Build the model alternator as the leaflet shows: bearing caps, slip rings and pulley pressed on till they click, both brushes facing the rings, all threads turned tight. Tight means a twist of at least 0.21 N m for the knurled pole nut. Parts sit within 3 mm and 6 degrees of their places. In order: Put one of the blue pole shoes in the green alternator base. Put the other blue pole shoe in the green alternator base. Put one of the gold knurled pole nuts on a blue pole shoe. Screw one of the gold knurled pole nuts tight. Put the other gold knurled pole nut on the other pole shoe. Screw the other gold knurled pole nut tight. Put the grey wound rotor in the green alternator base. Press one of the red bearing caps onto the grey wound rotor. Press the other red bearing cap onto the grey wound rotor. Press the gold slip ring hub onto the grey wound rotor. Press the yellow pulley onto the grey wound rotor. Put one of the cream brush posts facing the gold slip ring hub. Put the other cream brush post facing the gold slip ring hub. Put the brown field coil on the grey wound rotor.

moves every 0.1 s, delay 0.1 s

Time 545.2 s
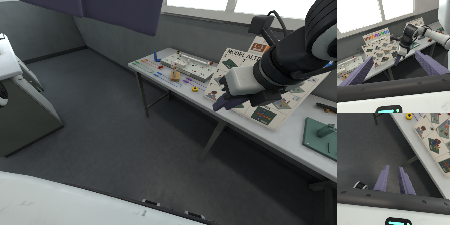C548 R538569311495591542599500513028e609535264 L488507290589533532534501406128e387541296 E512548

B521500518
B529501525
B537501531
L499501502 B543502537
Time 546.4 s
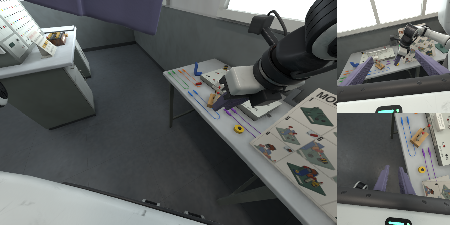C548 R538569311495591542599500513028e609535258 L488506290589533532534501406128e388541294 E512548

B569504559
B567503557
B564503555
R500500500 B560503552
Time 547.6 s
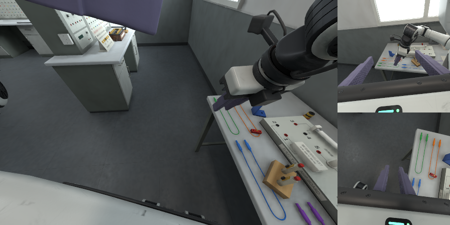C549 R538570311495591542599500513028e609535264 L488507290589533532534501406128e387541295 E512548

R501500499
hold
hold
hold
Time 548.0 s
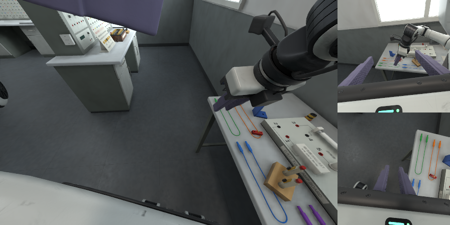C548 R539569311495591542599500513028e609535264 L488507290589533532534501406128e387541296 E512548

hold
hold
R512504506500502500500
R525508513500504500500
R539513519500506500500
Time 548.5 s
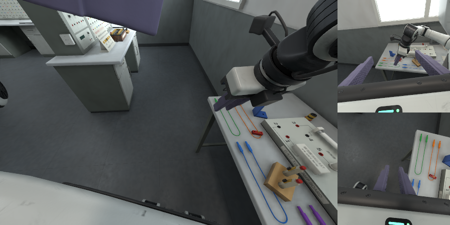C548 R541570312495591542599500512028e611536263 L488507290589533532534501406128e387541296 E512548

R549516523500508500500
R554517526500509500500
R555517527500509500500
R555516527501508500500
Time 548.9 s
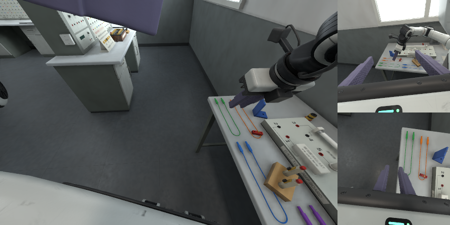C548 R560577322500591542600500501028e618541253 L488507290589533532534501406128e387541296 E512548

R555515527501508500500
R556514527501508500500
R557512528500508500500
R557508528500508499500
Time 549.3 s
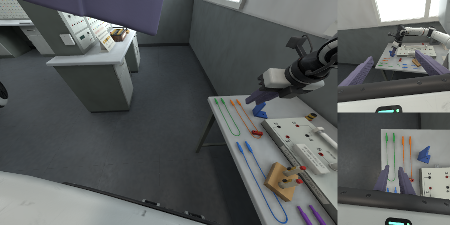C548 R581583332504591542600500490028e622544247 L488507290589533532534501406128e387541296 E512548

R556505528501507499500
R554507527501507500500
R549512525501508500500
R531520517501506499500
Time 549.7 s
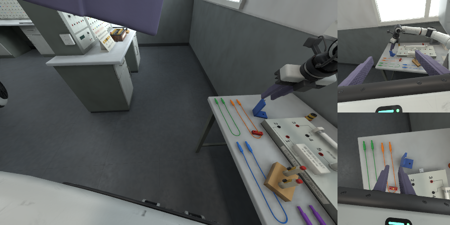C548 R609587346509591541598501478028e621545248 L488507290589533532534501406128e387541296 E512548

R513525508501504499500
R503517503
hold
hold
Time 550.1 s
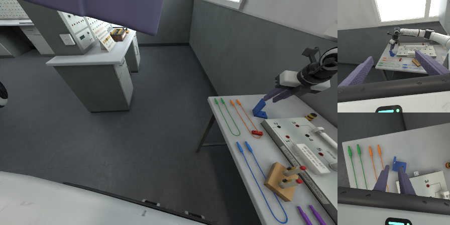C548 R618596350512591540596500472028e620548250 L488507290589533532534501406128e387541296 E512548

hold
hold
R501508503
R503517507
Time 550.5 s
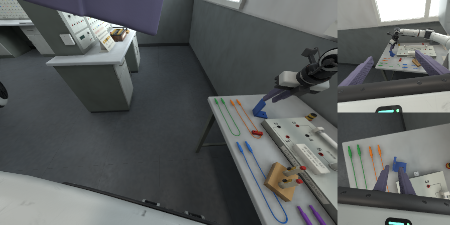C548 R618596350512591541596500472028e620548250 L488507290589533532534501406128e387541296 E512548

R503523510
R504523511
R503523511
R503523510
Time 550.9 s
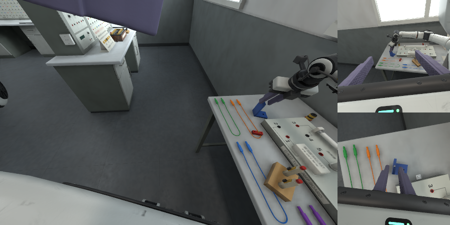C548 R620604354512591541596500472028e618551252 L488507290589533532534501406128e387541296 E512548

R502519508
R502514506
R501508504
hold
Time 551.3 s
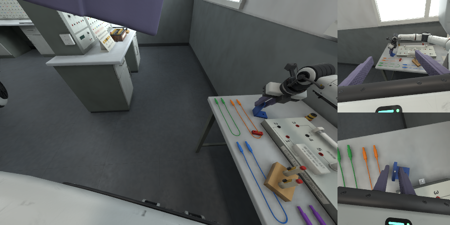C548 R621613357512591541596500472028e615554255 L488507290589533532534501406128e387541296 E512548

hold
hold
R500499500500500500472
hold
R500500500
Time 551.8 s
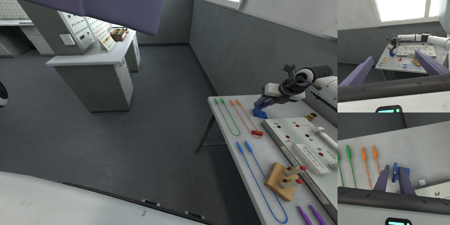C548 R621613358512591541596500472028e615554256 L488507290589533532534501406128e387541296 E512548

hold
hold
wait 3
R500487500
R500472500
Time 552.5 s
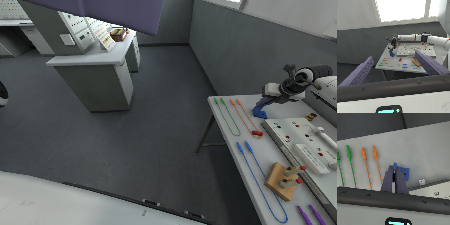C548 R621613358512591541596500472008e615554256 L488507290589533532534501406128e387541296 E512548

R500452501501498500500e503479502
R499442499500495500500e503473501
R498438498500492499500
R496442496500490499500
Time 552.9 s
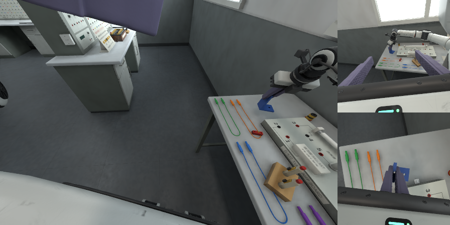C549 R621596358510591541597501475008e616546256 L488507290589533532534501406128e387541296 E512548

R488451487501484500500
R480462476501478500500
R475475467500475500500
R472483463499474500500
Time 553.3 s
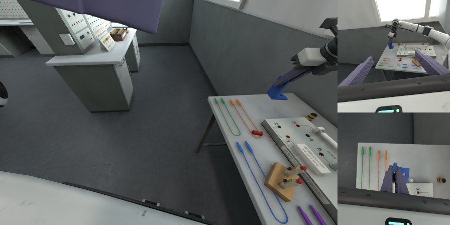C549 R616575352501590543600500498008e619539252 L488506290589533532534501406128e387541296 E512548

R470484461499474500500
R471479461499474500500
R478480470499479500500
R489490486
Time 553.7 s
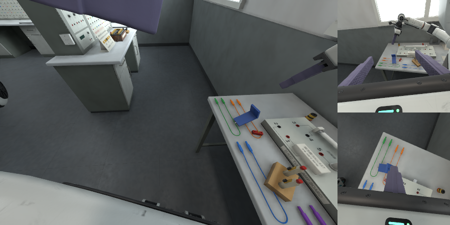C548 R603566336485590540593499536000e624538242 L488506290589533532534501406128e387541296 E512548

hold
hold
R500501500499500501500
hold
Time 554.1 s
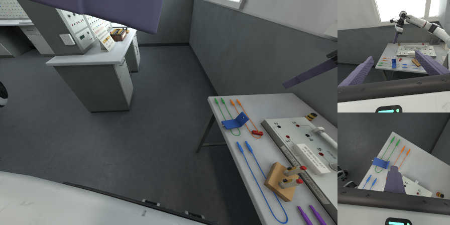C549 R601563332482590538590499544000e625537241 L488506290589533532534501406128e387541296 E512548

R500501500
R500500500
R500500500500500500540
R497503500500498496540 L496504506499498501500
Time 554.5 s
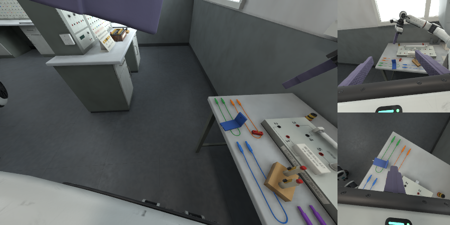C548 R601563332481591538590500544000e625537242 L488506290589533532534501406128e387541296 E512548

R492508499500494491540 L491511516498495503500
R485514498500489484540 L483520528497490506500
R479520498499485478538 L477527538495486508500
R476522497497483475500 L473531544494484509500
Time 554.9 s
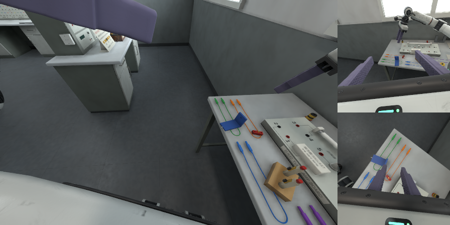C548 R597566332490593537584488552050e624537243 L484511297584538538541500409128e384543293 E512548

R475522497494482475500 L471534546494484509500
R474521496490482476500 L470536545494483510500
R473520495486483478500e474488536 L468538543493482510500
R473517494482484480500e469476536 L467541539492481509500
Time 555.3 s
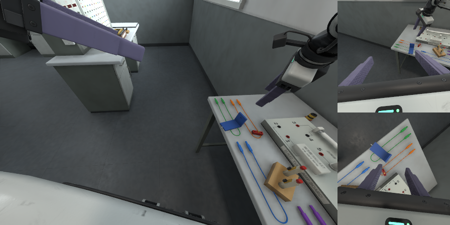C548 R588575331513594531562468571070e618536254 L474524314570550550559499419128e377547286 E512548

R475514493479485482500e462469536 L466544534491481509500
R475512492477486483500e455468535 L465547528490480509500
R475510493477487483500e447471534 L465549522489480508500
R473506495481486480500e441473530 L464550515488479507500
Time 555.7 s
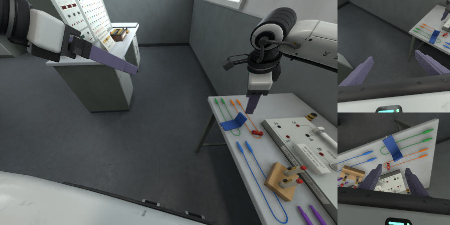C548 R575583328539592507530480593070e601525270 L458545331543568559581499442128e373548280 E512548

R470504496486483478500e438476524 L463552510486477506500
R469504498491481477500e435476517 L463551504485477505500
R469505500496480477500e434479511 L465550499485477505500
R473516502500480478500e441495509 L470543497487479504500
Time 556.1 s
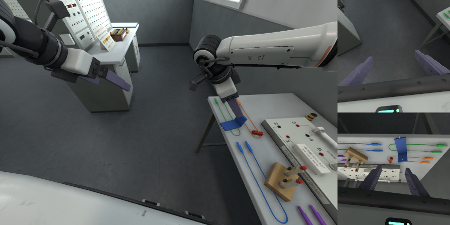C548 R564585326563578499507496600070e574514281 L444564336521581555595498468128e370550275 E512548

R480533503501482481500e452516510 L478533497490484503500
R489541503501487486500e471530510 L487520498494491502500
R496536502501491492500e485529508 L495508499497496501500
R499524501501495496500e494518504
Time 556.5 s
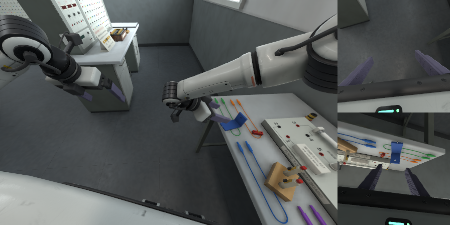C549 R554597327583553520477500597070e553518285 L432582335502590543600500496128e370552274 E512548

hold
L500499500
R500500500
hold
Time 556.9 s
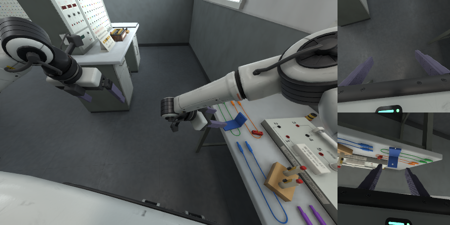C548 R554603327584549524472500596070e551524286 L431582335501591542600500497128e370552274 E512548

R505504501
R513511503500500501500
R520515505
R523515506
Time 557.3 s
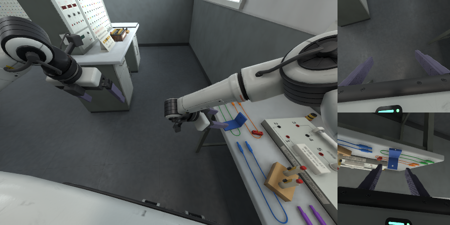C548 R557606328583550524473500596070e553524286 L431582335501591542600500497128e370552274 E512548

R523515506
R524515507
R524515507
R524515507
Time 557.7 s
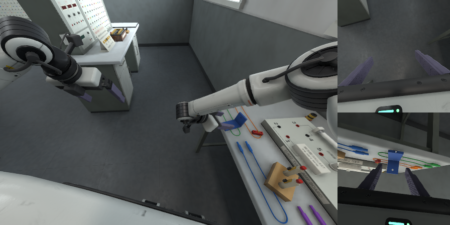C548 R568613331583550524473500596070e558527287 L431582335501591542600500497128e370552274 E512548

R524514507e522515499
R524514507e526519498
R524515506e524519497
R524514507e519516497
